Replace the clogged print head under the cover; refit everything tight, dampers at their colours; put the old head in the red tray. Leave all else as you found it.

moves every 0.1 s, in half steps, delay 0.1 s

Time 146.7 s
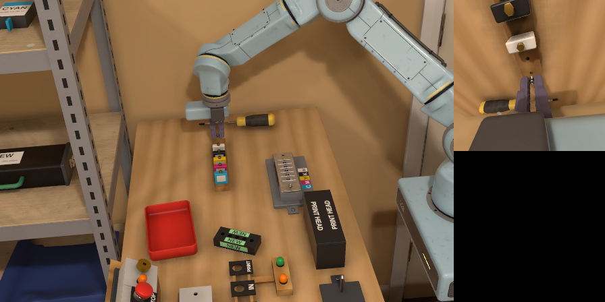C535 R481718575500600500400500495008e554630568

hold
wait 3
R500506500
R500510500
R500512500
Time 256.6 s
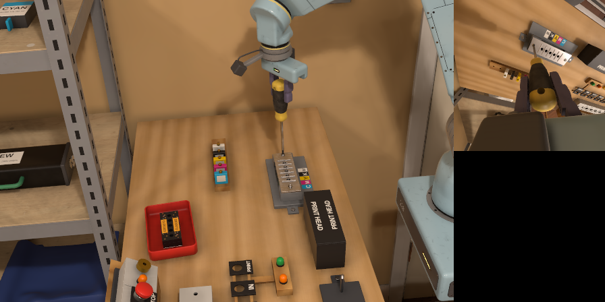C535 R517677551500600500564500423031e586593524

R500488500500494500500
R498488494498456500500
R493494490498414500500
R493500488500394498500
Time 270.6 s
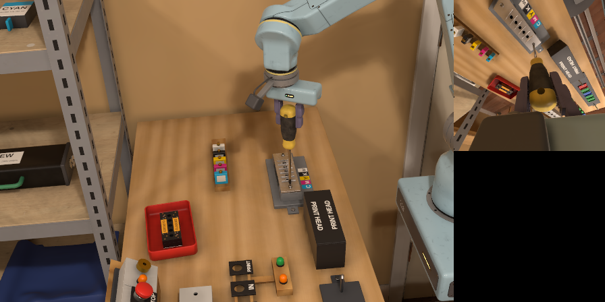C535 R518675518500600500597500474031e592591516

R501500486500396500500
R505500488500398500500
R505500488500396498500
R507500490500396498500
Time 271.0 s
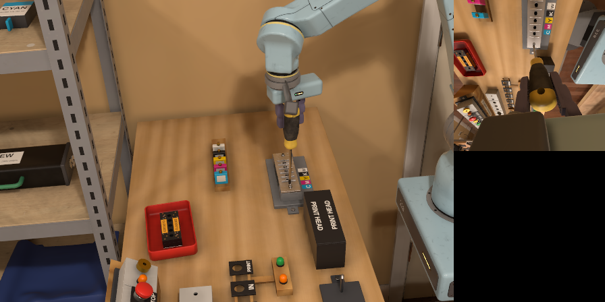C535 R519675515500600500587500550031e593591517

R509500491500398500500
R514498493500398500500
R514498495500400500500
R514500497500400500500
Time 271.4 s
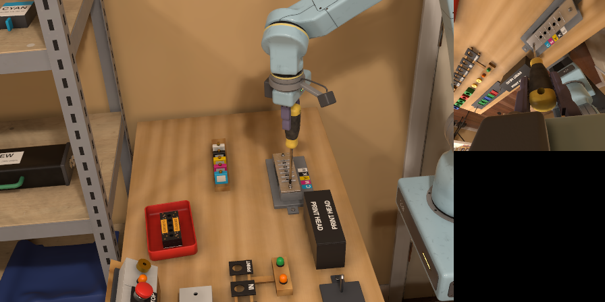C535 R521674514500600500529500596031e595591518

R514500501500400500500
R512500505500402500500
R512500507500404498500
R510498507500406500500
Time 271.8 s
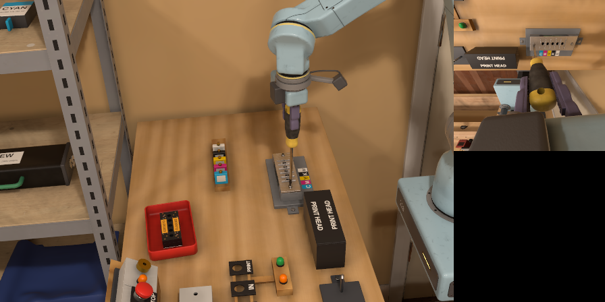C535 R524675514501600500455500589031e597590518

R508498507500406500500
R507500510500404500500
R505500512500404500500
R503500514500404500500
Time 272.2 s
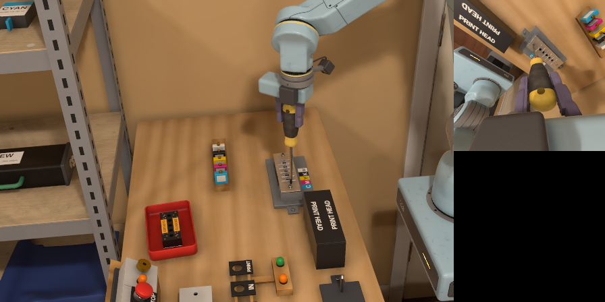C535 R525675516500600500408500539031e599590519

R501500514500406500500
R499500514500404500500
R497500512500406500500
R495500510500406500500
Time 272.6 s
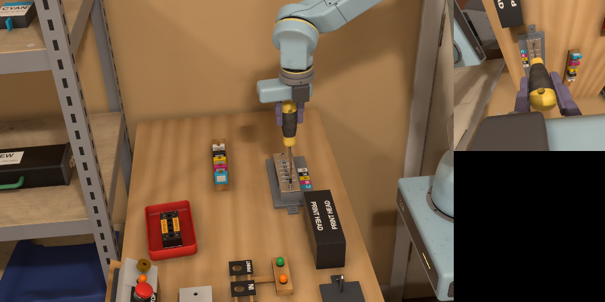C535 R525675519500600500405500469031e599590520

R491500511500404498500
R491498509500402498500
R492500506500430500500
R496502502
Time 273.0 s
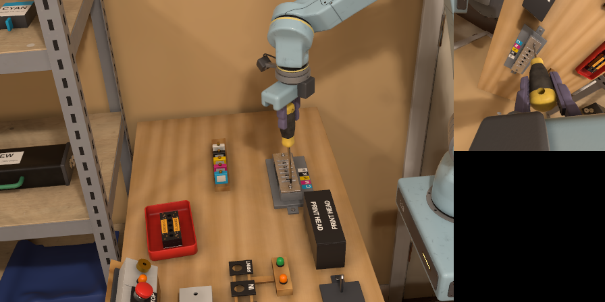C535 R523675521500600500443500418031e597590521

R500508500498494500500
R500514500
R504510498500530500500
R508506494502570500500
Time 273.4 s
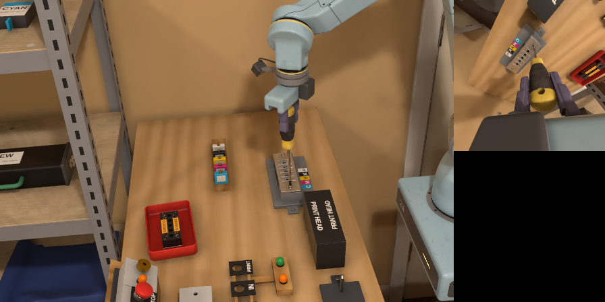C535 R524676521500600499439500421031e597590521

R509504491502592500500
R509504489500596500500
R507504490500598500500
R505504488500598500500
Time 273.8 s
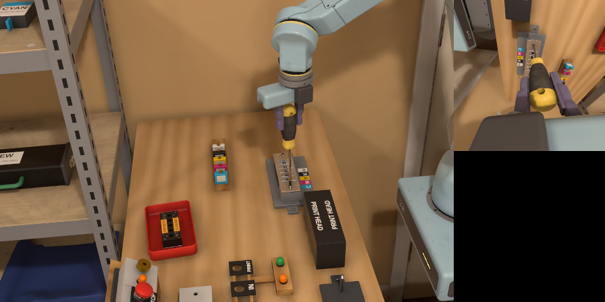C535 R525676519499600500401499488031e598590520

R501504486500596498500
R499504486500596498500
R497504486500598500500
R497504488500596500500
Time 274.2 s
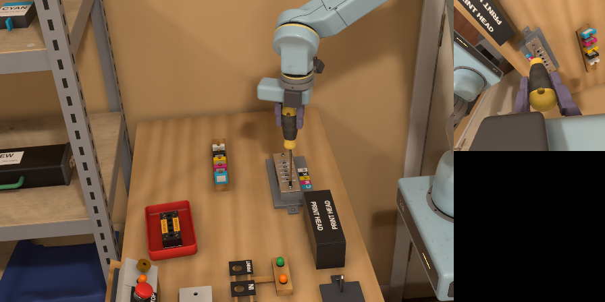C535 R525676516500600500412499548031e598590519

R493504488498598500500
R491504489498598498500
R489504491500598500500
R490504493498598500500
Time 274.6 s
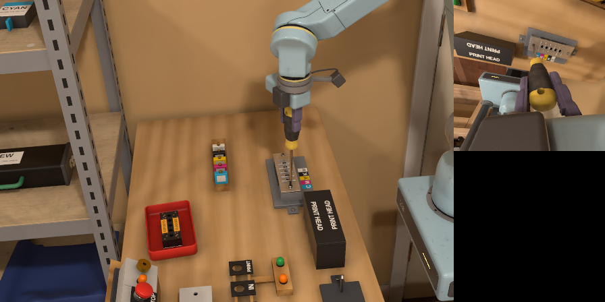C535 R523676514500600501466499594031e596590518

R488504497498600500500
R486504499498600500500
R486504499498600500500
R486504503498602500500
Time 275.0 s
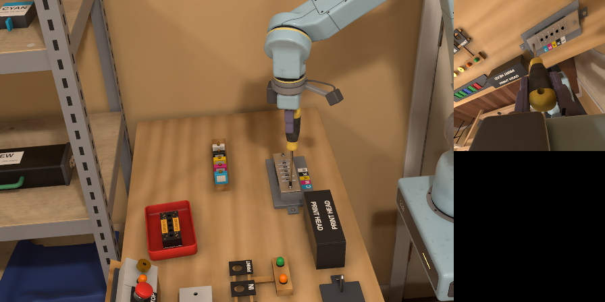C535 R521676514500600501540499592031e594591517

R488504505498602500500
R488504507500604502500
R491504509500606502500
R493504512498606502500
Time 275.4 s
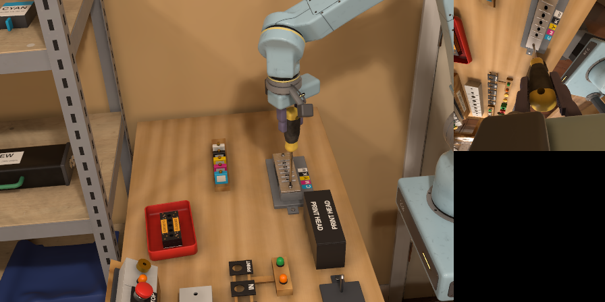C535 R518676516501600501595499530031e592592516

R495504514498604502500
R497504514500606502500
R501504514500606502500
R503504512500584502500
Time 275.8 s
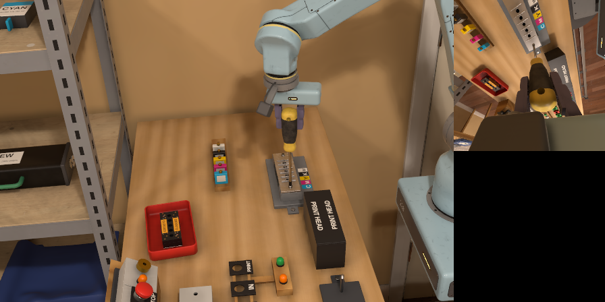C535 R518676518500600500593500462031e591592515

R500504506500544500500
hold
hold
hold
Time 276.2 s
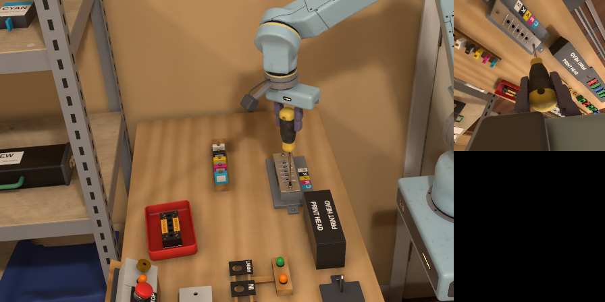C535 R518676519501600500584499445031e591592515

R500496500
R500488498500494502500
R498486494500458502500
R497494488500418500500
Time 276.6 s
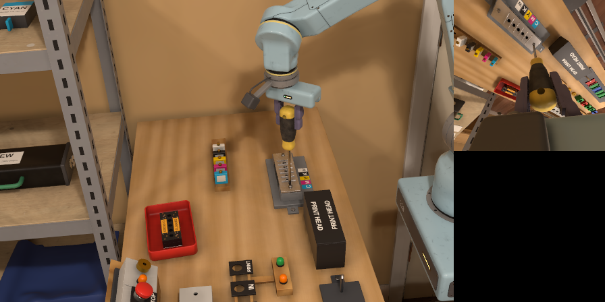C535 R518675519500600500590500457031e592591515

R499500486500398498500
R501500486500398498500
R503500488500398500500
R507500488500398500500
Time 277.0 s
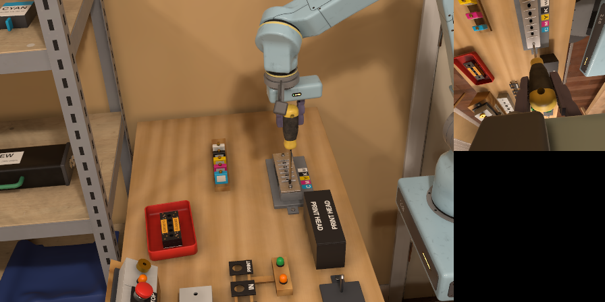C535 R518675516500600500595500532031e592591516

R509500489500400498500
R509500491500398498500
R512500493500398500500
R514498497500398500500
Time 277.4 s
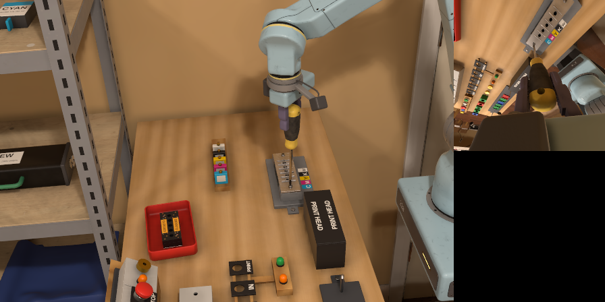C535 R520675514500600500546500589031e594591517

R514498497500400500500
R514500501500400500500
R514500503500400500500
R512500505500402500500
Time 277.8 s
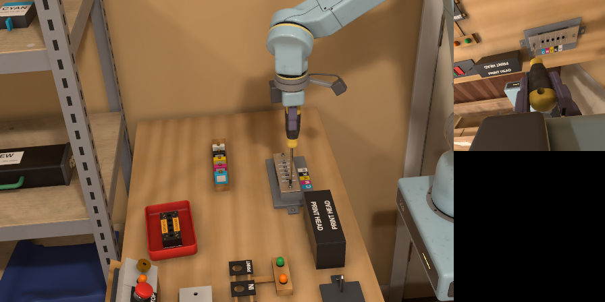C535 R523675514500600500473500596031e597590517

R510498507500404500500
R509498509500406500500
R507500512500406498500
R505500512500406498500
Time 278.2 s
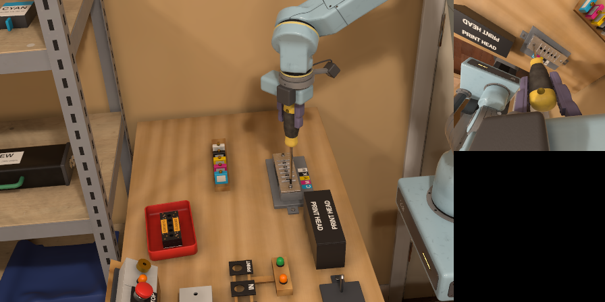C535 R525675516500600500416500554031e599590518

R503500512500406500500
R501500514500406500500
R499500512500406500500
R497500512500406500500
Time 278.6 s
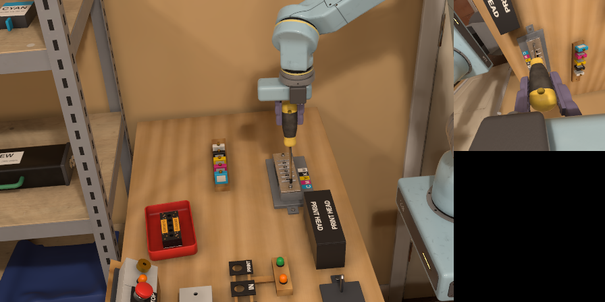C535 R525675518500600500401500486031e599590519

R495500512500406500500
R491500511498404498500
R491500509498404498500
R492500506500430500500
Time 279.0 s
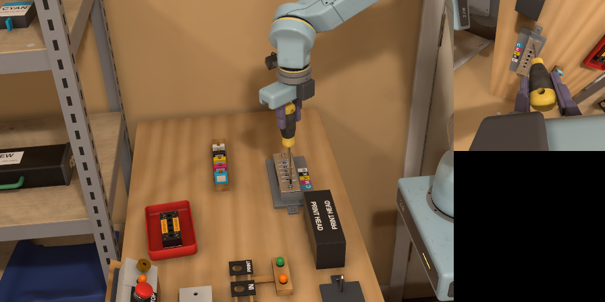C535 R524675521501600500435500424031e597590520

R496502502500470502500
R498508500
R500512500
R504510498500530500500
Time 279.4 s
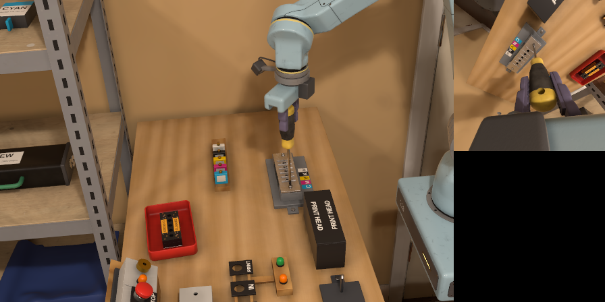C535 R523676521500600500445499416031e596590521

R508504494502570500500
R509504491502592500500
R509504489500598500500
R507504490500598500500
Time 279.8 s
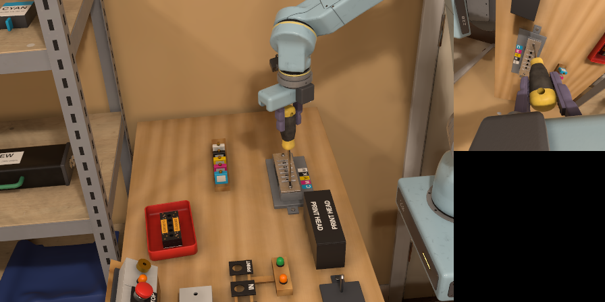C535 R525676519499600500404499471031e598590520

R505504488500598498500
R503504486500596498500
R501504486500596500500
R497504486500596500500
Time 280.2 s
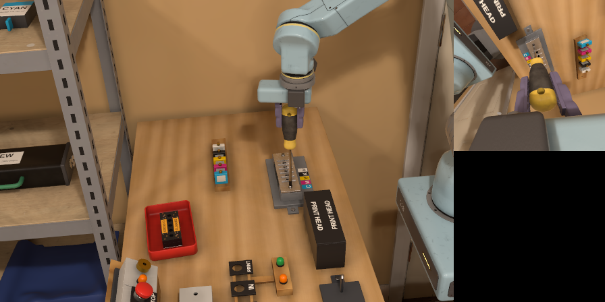C535 R525677517499600501405499532031e599590518

R495504488498598498500
R493504488498596500500
R491504489500596500500
R489504491500598500500
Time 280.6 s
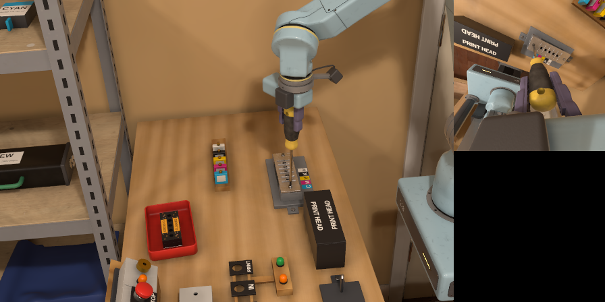C535 R524677514500600501458499591031e597590517

R488504493498598500500
R488504497498598500500
R486504497498602500500
R486504501498602500500
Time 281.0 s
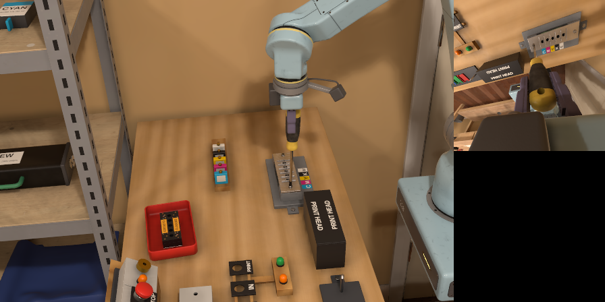C535 R521677514500600501521499598031e594591516

R488504503498602502500
R488504505498604502500
R488504507498606502500
R489504511498606500500
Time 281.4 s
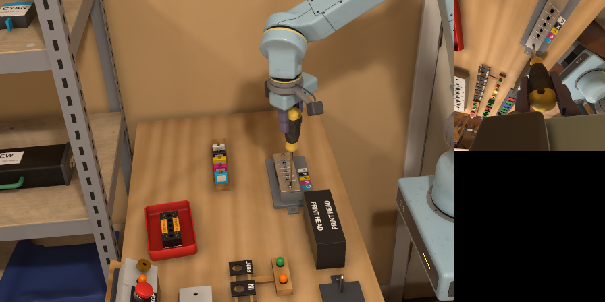C535 R519677515500600500588499548031e592591515

R493504512500604502500
R495504512500606502500
R499504514500604502500
R501504514500604502500
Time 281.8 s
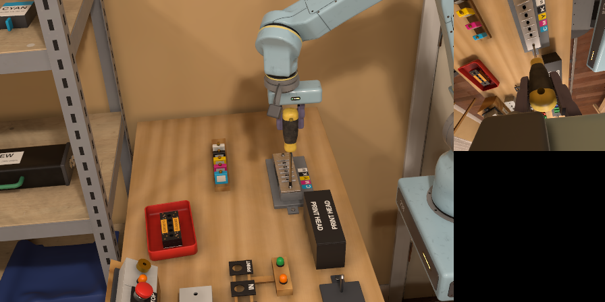C535 R518677518501600500598499482031e591592514

R503504512500586502500
R500504506500546500500
hold
hold
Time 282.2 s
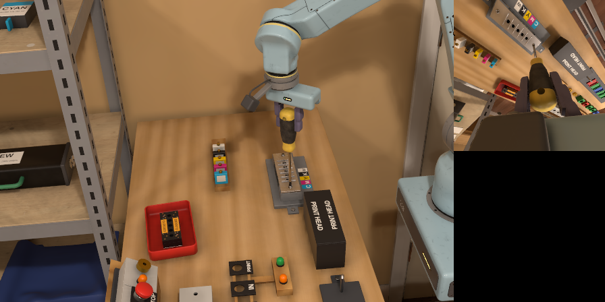C535 R518677519501600500584499445031e591592514

R500496500
R500488498500494502500
R498488494500458502500
R497494488500418500500
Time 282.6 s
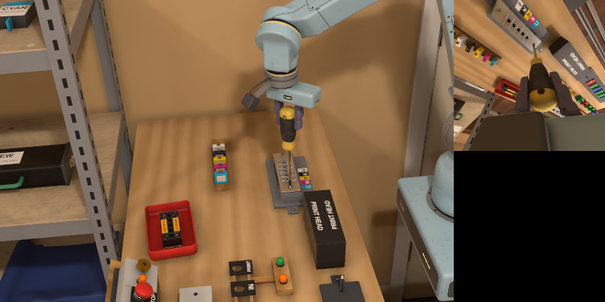C535 R518675519500600500590500457031e592591514

R497500486500400498500
R501500488500396498500
R505500488500396498500
R507498488500396500500
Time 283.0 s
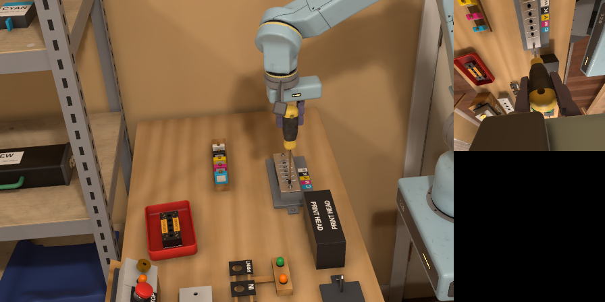C535 R518675516500600500595500532031e592591515

R509498487500398500500
R511500491500396500500
R512500493500398498500
R514500497500400498500
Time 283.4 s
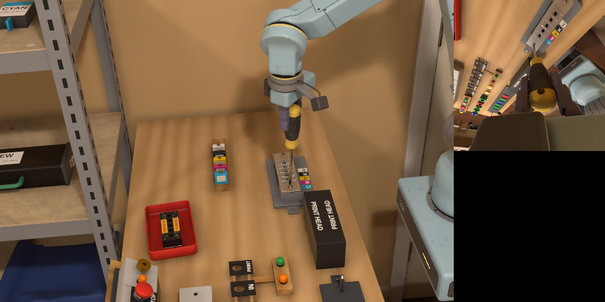C535 R521675514501600500537500593031e594591516

R514500499500402500500
R512498501500402500500
R512498503500402500500
R512500505500402500500
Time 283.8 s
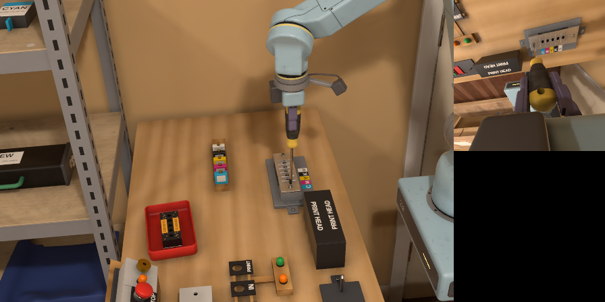C535 R523675514500600500473500596031e597590517

R510500507500404500500
R509500509500406500500
R507500510500404498500
R507498512500406498500
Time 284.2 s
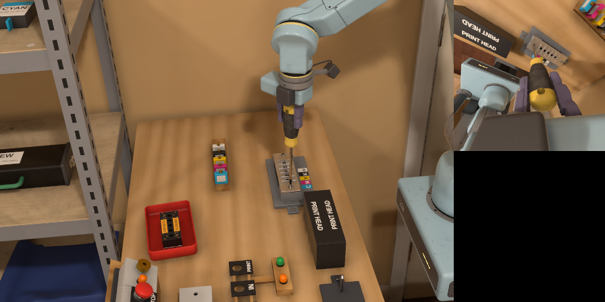C535 R525675516500600500411500547031e599590518

R503500512500406500500
R501500514498406500500
R499500514498404500500
R495500512500404500500
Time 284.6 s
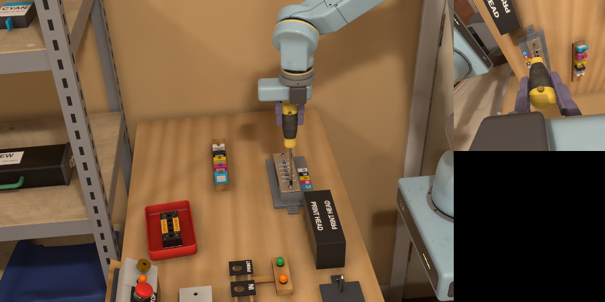C535 R525675519500600500401500487031e599590519

R495500510500406500500
R491500511500404500500
R491500509500404500500
R492500506500430500500
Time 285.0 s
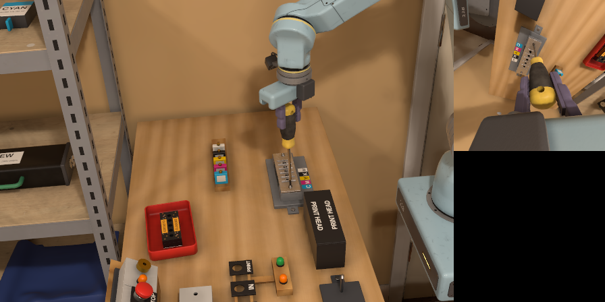C535 R524675521500600500435500424031e597590520

R496502502500470500500
R500508500
R502514500500502498500
R504512498500530500500
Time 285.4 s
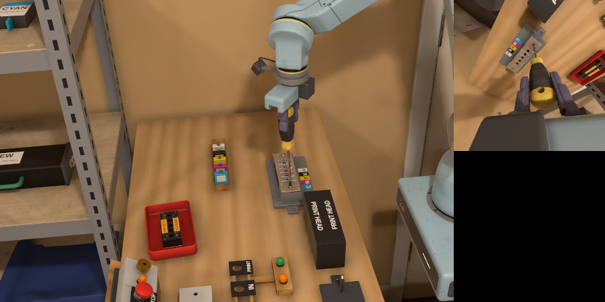C535 R523676521500600500443500418031e596590520

R508508494500570500500
R509508491502592500500
R507508490500596500500
R507508490500598500500
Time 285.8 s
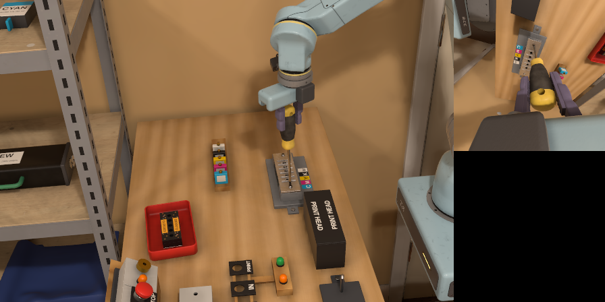C535 R525676519500600500404499471031e598590519

R503508488500598498500
R501508486500596498500
R499508486500596500500
R497508486500596500500
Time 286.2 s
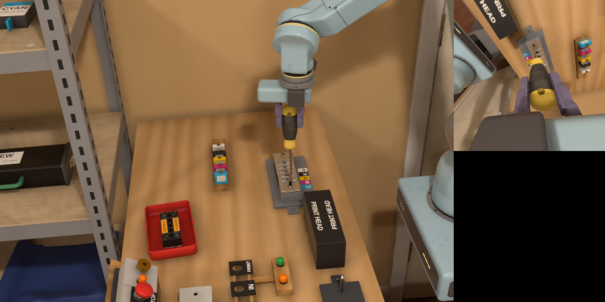C535 R525676517500600500405499532031e598590518

R495508488500596500500
R493508488500598500500
R491508491498598500500
R490508493498598498500
